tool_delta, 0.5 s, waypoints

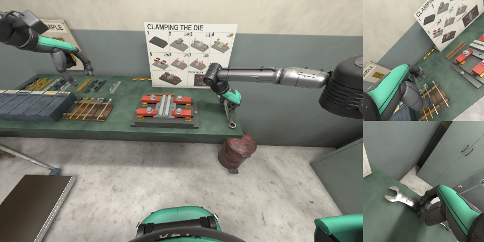R 231 412 441, 6 100 7, 100 -5 -1, 14, tips 15 31 124, 24 60 125, 7 60 125, -10 43 56, -22 42 51. L -342 224 386, 0 100 1, -18 0 -98, 54, tips 15 -12 125, 23 -81 126, 6 -81 125, -10 -40 66, -21 -39 59. Base. Camera 428, 1 76 65, 100 -1 0

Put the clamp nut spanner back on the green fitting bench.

R500500499500500500505t500497500i500503500m500503500r500500500l500500500 L500500500500500500501t500500500i500500500m500500500r500500499l500500499 B500500500
